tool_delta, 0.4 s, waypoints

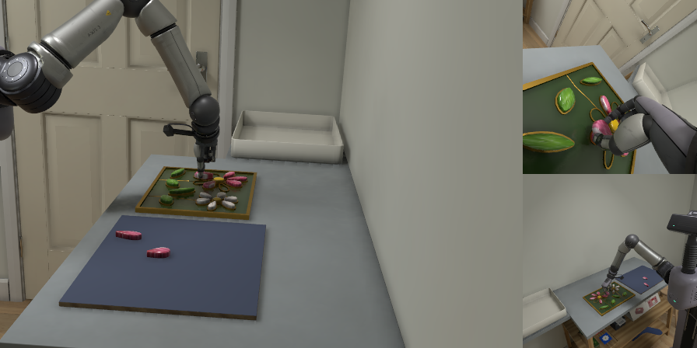R -125 467 1495, 0 100 0, 2 0 100, 12, tips 14 22 104, 13 55 105, 6 38 53, -8 36 47. Base. Camera 520, 2 30 95, 100 -5 0

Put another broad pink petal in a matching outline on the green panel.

R507537520499500464488t501511497i501490497m500500500r500499501 B500500500
